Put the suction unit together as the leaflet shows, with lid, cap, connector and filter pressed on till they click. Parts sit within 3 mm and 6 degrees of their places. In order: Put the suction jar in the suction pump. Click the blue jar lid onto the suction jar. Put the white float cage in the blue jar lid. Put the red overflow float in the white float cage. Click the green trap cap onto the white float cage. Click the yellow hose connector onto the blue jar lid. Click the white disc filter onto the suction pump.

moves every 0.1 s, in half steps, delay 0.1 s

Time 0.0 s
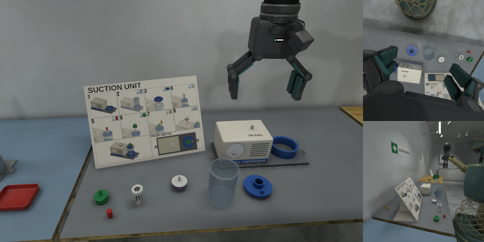C532 R542552359500600500400500505112e663501358

hold
R494512506500504500500
R485532517500508500500
R475560528500518500500
R472586530500530500500
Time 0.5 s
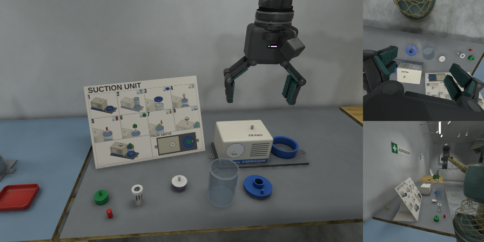C532 R541555361500600500400500508112e661503359

R473602529500538500500
R476606525500544500500
R479608523501546502500
R481610519501546502500
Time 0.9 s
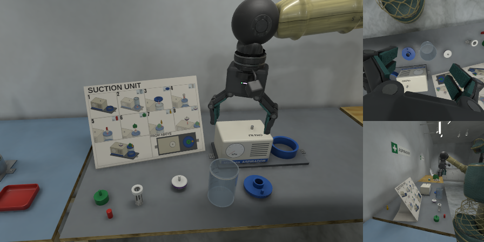C532 R534578368501600500408501538112e655508363

R485610517501542502500
R486610516500536500500e469524515
R489594512500526500500
R493572507501514502500
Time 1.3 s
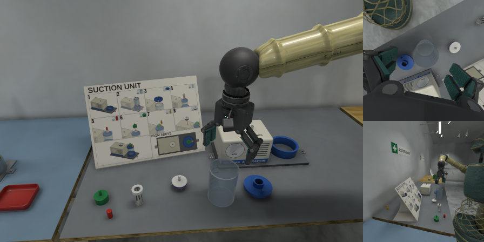C532 R531602371501600499423501563112e649513366

R498544504501506502500
hold
hold
R499498498
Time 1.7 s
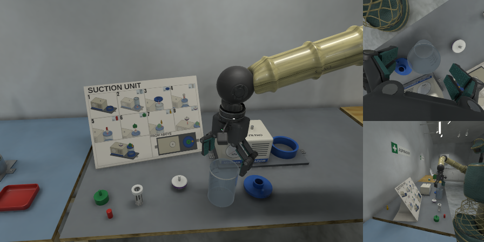C532 R530609372500600500425500567112e646517368

hold
R500504500500500500492
R499516503
R499530503
R499540503
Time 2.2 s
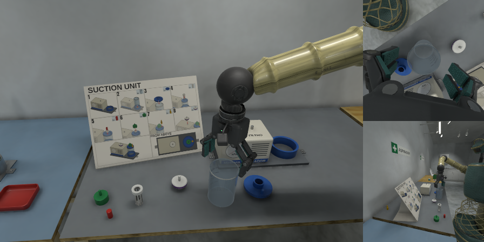C532 R530611372500600500425500567103e646517368

R500540500
R499536498
R499532498
R500520500
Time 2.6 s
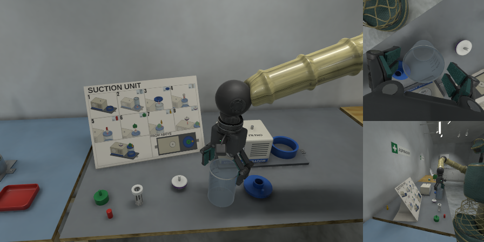C532 R530619372500600500425500567104e644521370

hold
hold
R500498500500500500474
hold
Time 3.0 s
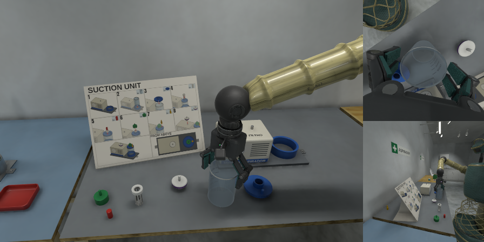C532 R530622372500600500425500567104e644523371

hold
hold
hold
R499500498502500499495
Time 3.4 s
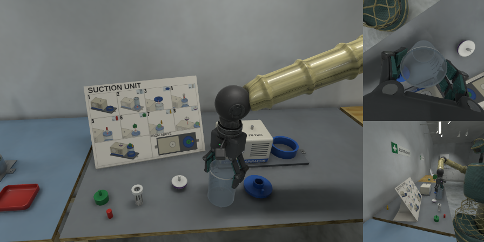C532 R530622373500600500425500567082e644523371

hold
R500500500500500500500
hold
R502494499
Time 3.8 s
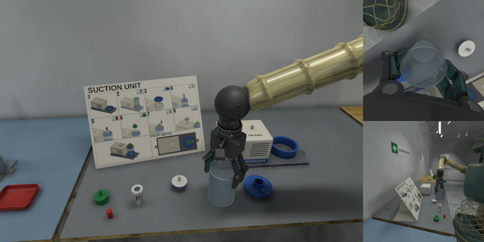C532 R530622372500600500425500567082e644522371

R502476499
R511454502
R541442509
R573440518
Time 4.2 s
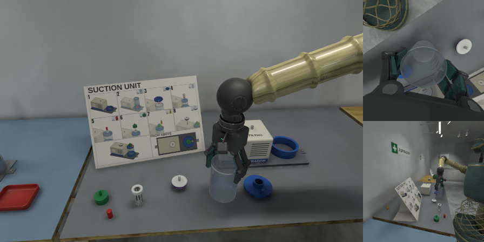C532 R532615373500600500425500567082e646520370

R593450524
R601464528e600482482
R603476532
R604480536
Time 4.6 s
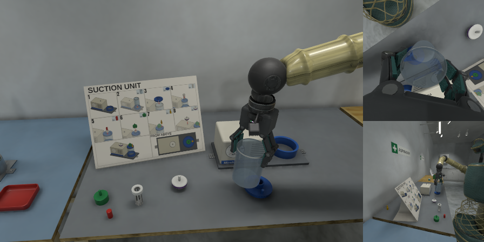C532 R552606379499600500425499567082e665515367

R605486538
R604492541
R603494546
R599496551
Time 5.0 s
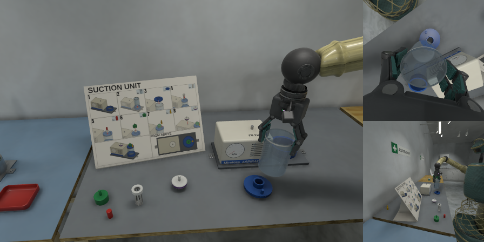C532 R574603387499600500425500567082e687516362

R595498556
R590500564
R580502574
R565504584
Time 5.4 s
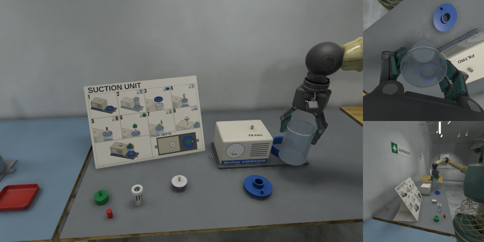C532 R594603401500600500425500567082e703520358

R537506595
R510508598
R485506581
R477504553
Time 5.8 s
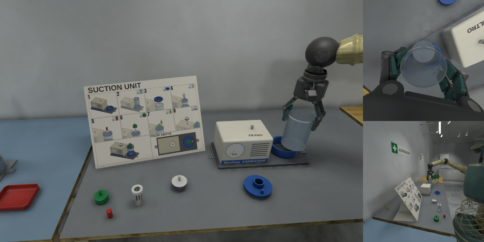C532 R601604420500600499425501567082e705526360

R482500523
hold
hold
hold
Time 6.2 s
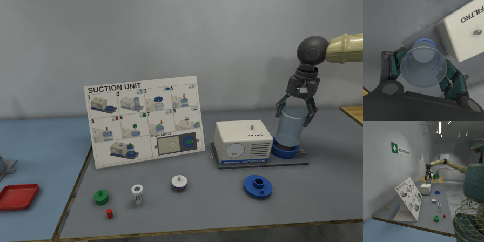C532 R598605425500600500425500567082e700527363

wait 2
R497498499
hold
R497498499
hold
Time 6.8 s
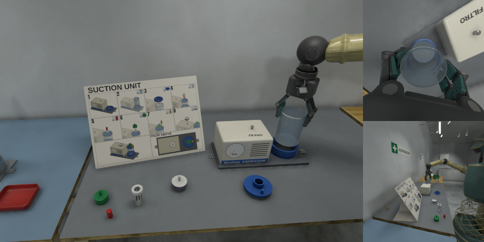C532 R598605425500600500425500567082e700527363

hold
R500500500
R500508504
R500520507
R500524507
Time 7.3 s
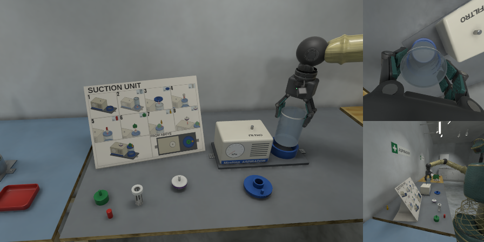C532 R597606426500600500425500567082e699527363

R499522503
R500522500
R499526498
R500532500
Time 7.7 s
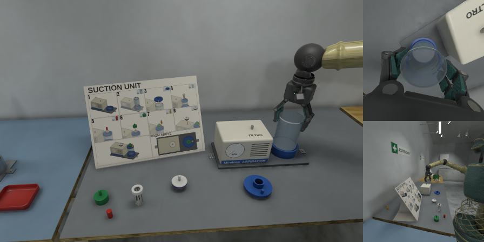C532 R597611426500600500425500567082e699530365

R500534500
R499528498
R499518498
R500508500
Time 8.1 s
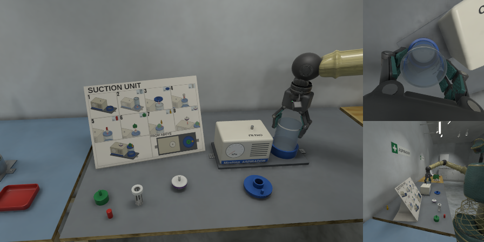C532 R597617426500600500425500567082e699533366

hold
hold
R500502500500500500522
hold
hold
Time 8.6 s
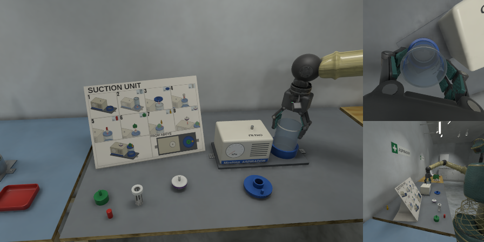C532 R597618426500600500425500567082e699533366

hold
hold
hold
R500488500
R499470498
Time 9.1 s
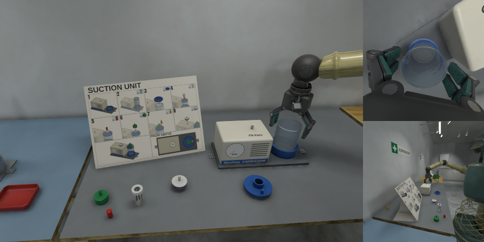C532 R597619426500600500425500567104e699534366

R496454498500504500500
R493446493500508500500
R479450475500528500500
R459458450500556500500
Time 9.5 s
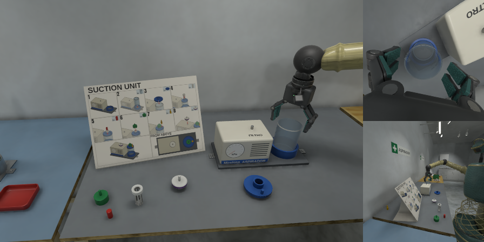C532 R597610426500600500427500569104e699529365

R445472433499576498462
R443484432499584498500
R447496439500588500500
R452504443498588501500
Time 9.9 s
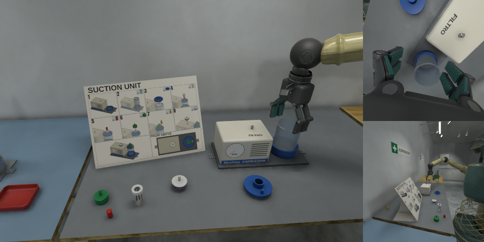C532 R587604413501600500470500595085e693518361

R455508444498588501500e453448482
R456514445500588500500
R457518447500588500500
R458524449498588501500
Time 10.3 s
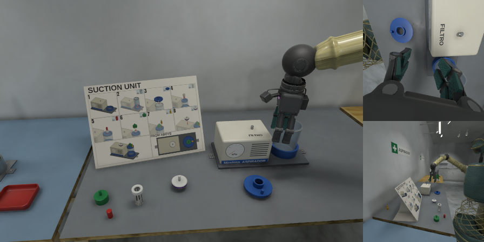C532 R577606401500600500534500594066e682507358

R458534449498588501500
R458542449500590500500
R459554450500588500500e412458480
R460568452500582500500
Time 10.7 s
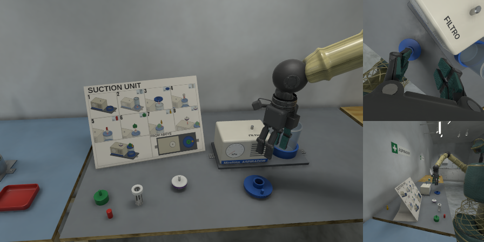C532 R568613390500600500585500553066e668497354

R465570460500564500500
R477558472500536500500
R489536483500514500500
R496514493
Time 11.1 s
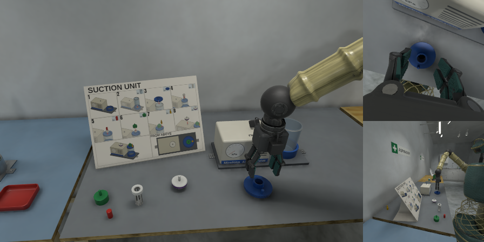C532 R561627381501600500600499509066e650493352

hold
hold
R500500500
hold
hold
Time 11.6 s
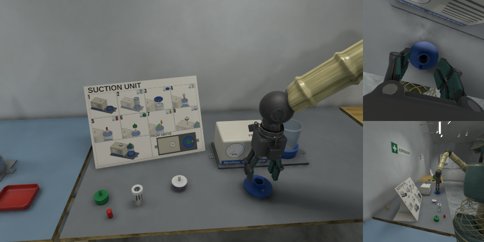C532 R561629380500600500600500508066e649494352

R500500500
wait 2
R502512499500500500482
R502524496
R501532497
R500532500
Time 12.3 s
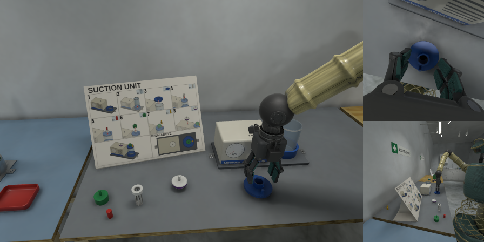C532 R561631380500600500600500508066e648495353

R500530500
R499526498
R499514498
R500504500
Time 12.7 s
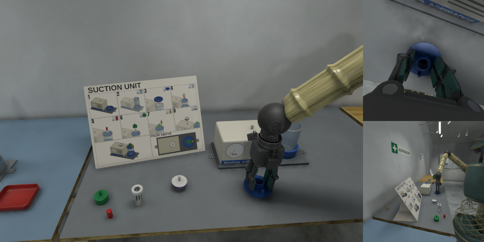C532 R561638380500600500600500508048e645498355

hold
R500500500501502502460
R500500500500500500460
R500500500500500500460
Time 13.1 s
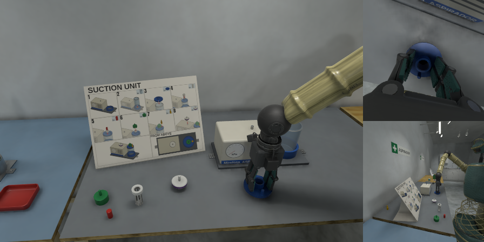C532 R561639380500600500600500507045e645498355

R500500500500500500468
hold
hold
hold
hold
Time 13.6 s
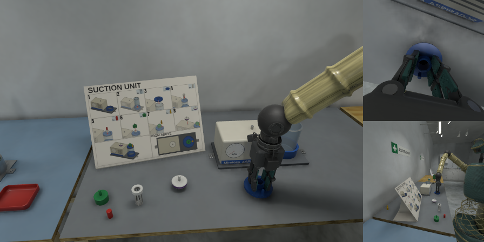C532 R561639380500600500600500508031e645498355

R500480500500498500500
R500456500500492500500
R505426504500478500500e543478482
R511408510500464500500e562480482
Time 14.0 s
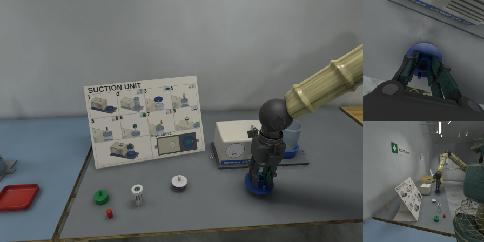C532 R561633380500600500599500512031e648496354

R520402520500452500500e579492490
R528406529500444500500e586504497
R538412542500438500500e589516503
R547422551499432498500e587526506
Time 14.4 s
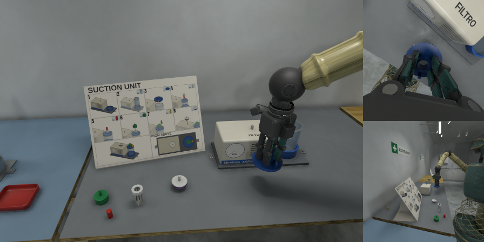C532 R566612385500600501588500547031e663494352

R556436562499430498500e584536508
R562448567500428500500e579542512
R567462571500428500500e574544512
R571474574500430500500
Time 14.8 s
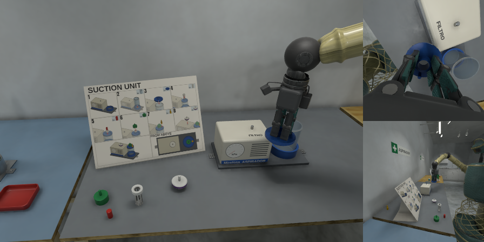C532 R578598399500600500552500585031e682501353

R571486578500436500500
R571496578502442499500
R570508576502448499500
R566518570502458499500
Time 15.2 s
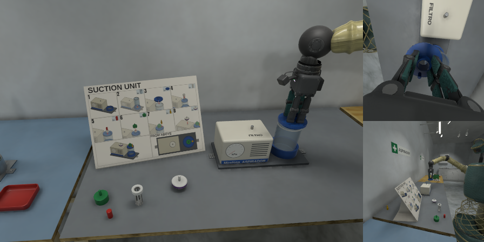C532 R593596415500600500509500600031e695511356

R552522555502476499500
R535520540502490499500
R516512518
hold
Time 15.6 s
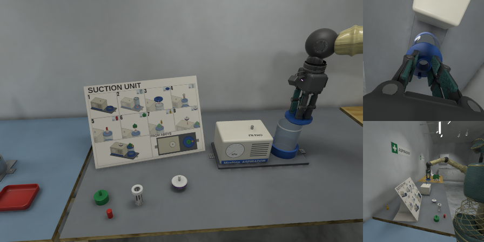C532 R603600426500600500493500600031e701519358

hold
hold
hold
R483500499
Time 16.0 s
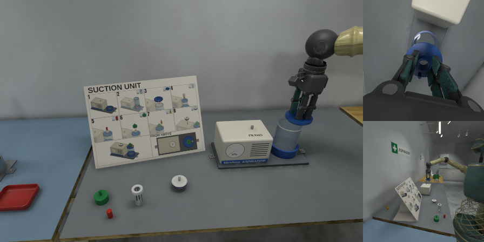C532 R603600426500600500493500600031e701519359

R467502497
R466510498
R478518500
R492522498
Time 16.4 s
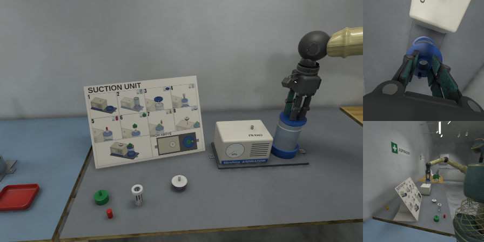C532 R598602426500600500493500600031e697519360

R499522498
R499524498
R500528500
R500534500
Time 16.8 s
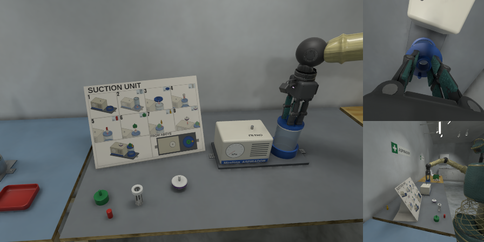C532 R597606426500600500493500600031e696521362

R500544500
R500546500
R500548500
hold
hold
